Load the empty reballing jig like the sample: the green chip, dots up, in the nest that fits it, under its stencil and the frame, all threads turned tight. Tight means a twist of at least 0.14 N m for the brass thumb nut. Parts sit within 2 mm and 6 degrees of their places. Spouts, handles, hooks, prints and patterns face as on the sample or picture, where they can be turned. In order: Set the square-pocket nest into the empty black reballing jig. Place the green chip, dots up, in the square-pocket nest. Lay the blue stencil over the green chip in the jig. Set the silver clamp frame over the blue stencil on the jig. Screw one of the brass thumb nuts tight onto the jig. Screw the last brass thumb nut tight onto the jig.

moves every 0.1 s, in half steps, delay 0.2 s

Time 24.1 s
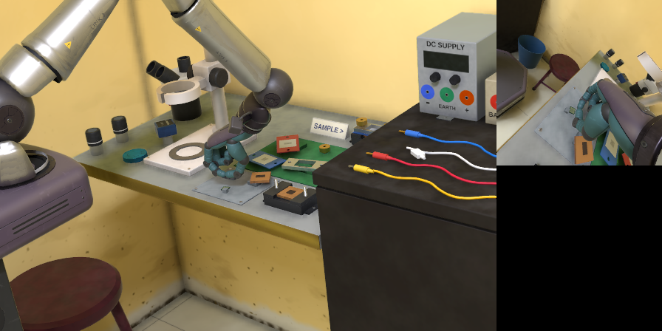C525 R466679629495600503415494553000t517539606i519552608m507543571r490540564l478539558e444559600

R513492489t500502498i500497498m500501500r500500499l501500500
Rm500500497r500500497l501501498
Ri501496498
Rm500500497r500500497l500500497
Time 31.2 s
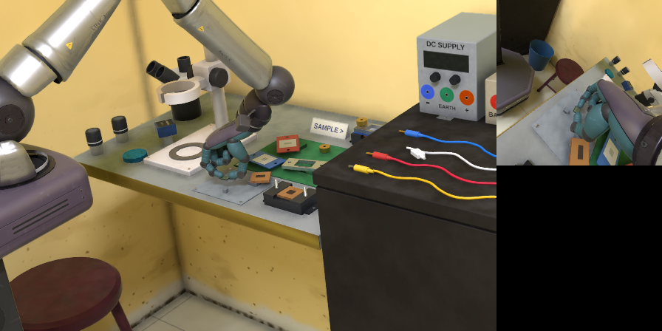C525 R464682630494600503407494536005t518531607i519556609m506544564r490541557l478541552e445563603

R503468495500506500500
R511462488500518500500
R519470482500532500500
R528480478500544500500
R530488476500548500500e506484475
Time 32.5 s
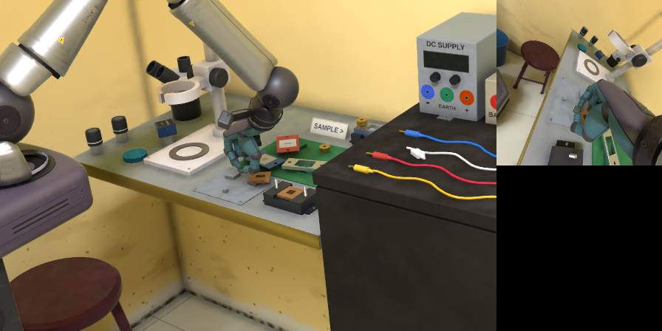C525 R477675622496600505449494586005t518531607i519556609m506544564r490541557l478541552e446554591

R532494477499550498500
R530496476500550498500e496486483
R531496475500550498500
R533496475500552500500
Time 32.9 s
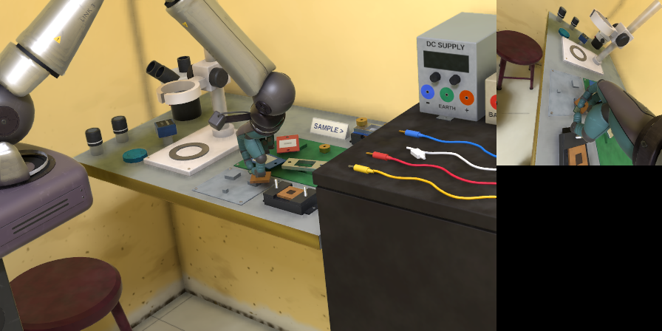C525 R481675618498600505472494596005t518531607i519556609m506544564r490541557l478541552e445551587

R533496475500552500500
R530496476500550500500
R530496476500550500500
R530496476499550498500
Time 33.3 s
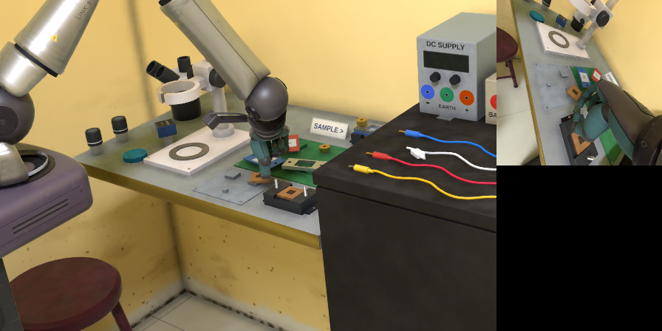C525 R487674614500600506501494600005t518531607i519556609m506544564r490541557l478541552e445549584

R530496476498550500500
R530496476498550500500
R531498475500550500500r500501500e492492500
R530500476500550498500
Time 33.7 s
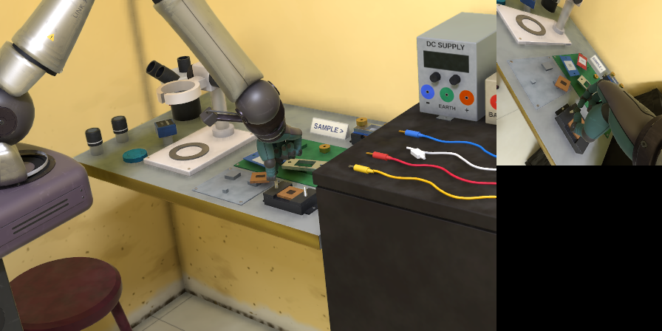C525 R493674610501600505533495594005t518531607i519556609m506544564r490541557l478541552e443547582

R525508481500542498500
R518514486500530498500
R511516490500518500500
hold
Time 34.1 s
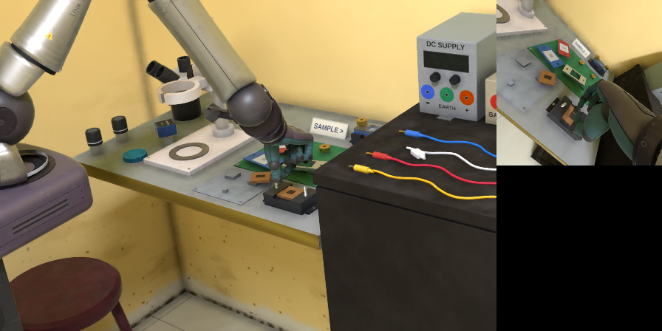C525 R497675607503600505554495584005t518531607i519556609m506544564r490542557l478541552e443547583

hold
hold
R498500500
hold
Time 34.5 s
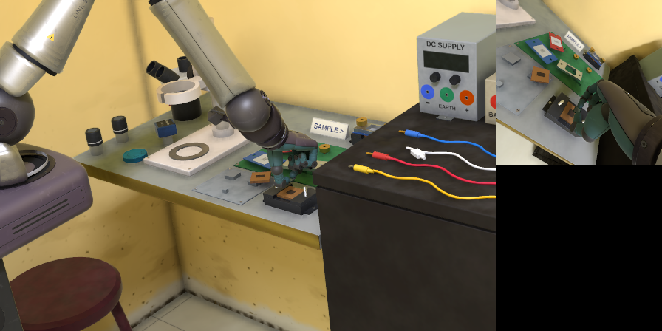C525 R498677606503600504558495581005t518531607i519556609m506544564r490542557l478541552e444548583

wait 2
R499506498498500500500
R500514498
R500524498
R500530500
R498528500
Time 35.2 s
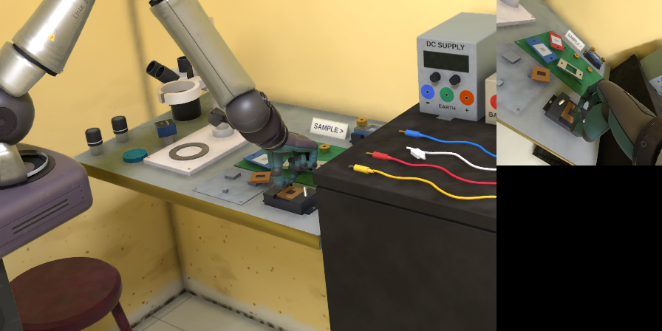C525 R498678606503600504558495581005t518531607i519556609m506544564r490542557l478541552e445550583

R498522500
hold
hold
hold
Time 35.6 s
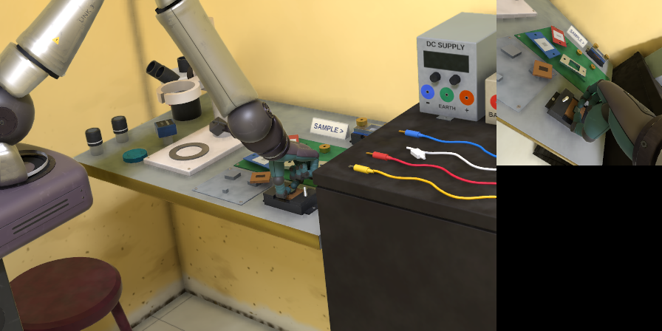C525 R498682606503600504558495581005t518531607i519556609m506544564r490542557l478541552e447552584

hold
Rt499501499i500497499
Rt500500499i500499500
Rt500499500i500501500
Rt500497500i500503500
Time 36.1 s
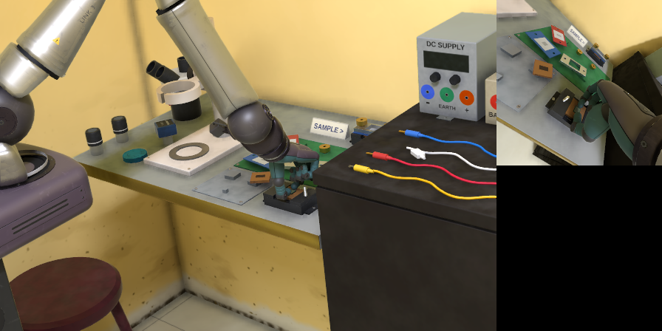C525 R498682606503600504558495581005t518530607i518556609m506544564r490542557l478541552e447552584

Rt500494501i500506500
Rt500493502i499511500m500499504r500498503l500499502
Rt499494501i498511499m500500506r501497504l501497503
Rt499495500i499506499m500500506r500499506l501498504
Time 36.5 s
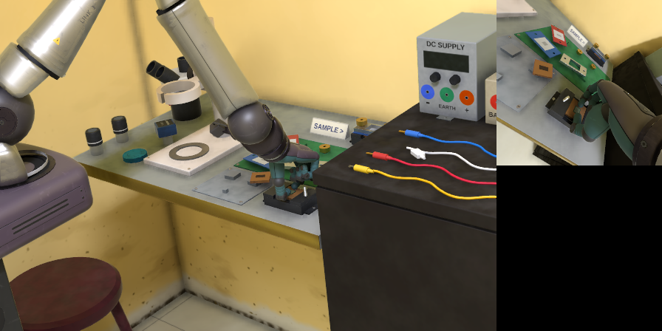C525 R499683606503600504558495581012t518526606i518562608m506544565r490542558l478541553e447553584

R499502498i499500500m500500506
Ri500498500r500501503
Rm500500503r500500502l500500502
Rt500503501i500500499r500500502l500500503
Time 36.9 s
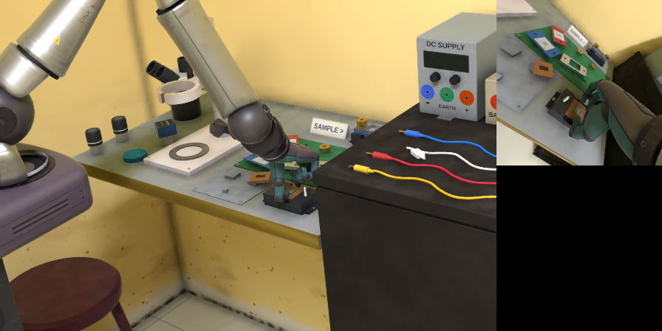C525 R499683606503600503558495581018t517523606i517567608m506543573r490540564l479539557e447553585

Rr500500502
Rt501504501
hold
R498500500t500499500i500499500r500500499
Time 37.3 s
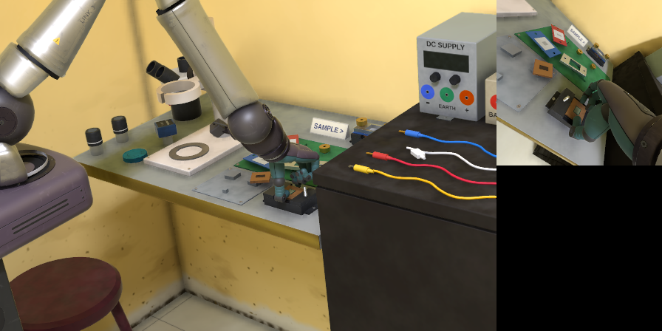C525 R498683606503600503558496581016t517525606i517568607m506544574r490540566l478539559e447553584

R498496500m500500499l500500499
R498490500
R500482500r500500499
R500472500m500500499
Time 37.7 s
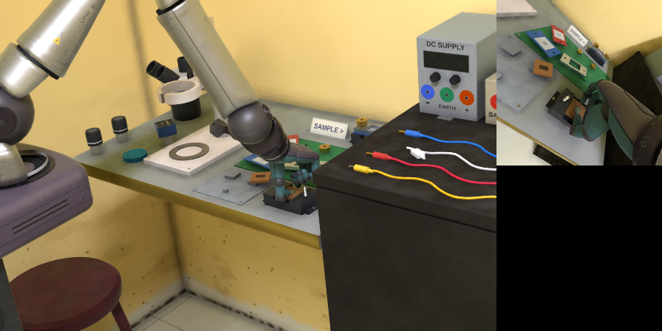C525 R498683606503600503558496581016t517525606i517567607m506544573r490540565l478539559e447552584

R500462500t501504500i500498500m500500501r500500501l501500501
R498458500t500501500i500499500m500500501r500500501
R498460500r499500500l501500500
R498470500i500499500r500500501
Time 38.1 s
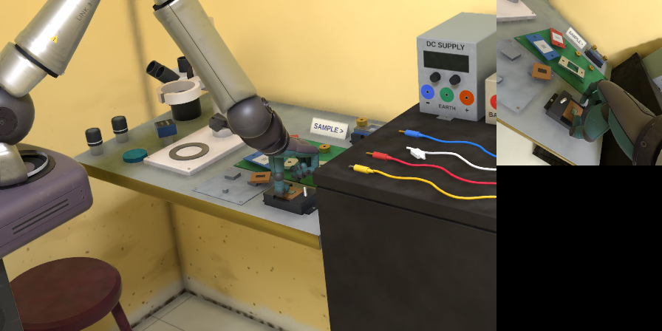C525 R499677606503600503558495581013t517527606i517566607m506544573r490540566l479539559e444549583

R498480500r500500499
Rr500500501
Rt500501500r500500499
Rm500500499
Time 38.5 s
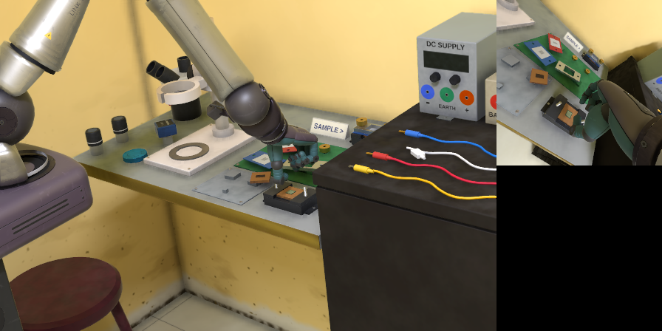C525 R499673606503600504558495581014t517526606i517566608m506544574r490540565l479539559e442546582

hold
Rm500500501r500500501l500500501
Rm500500501r500500501l500500501
Rm501500500r500500499l500500499
Rm500500499r500500499l500500499
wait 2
R495500513500502500500t500499500i500501500
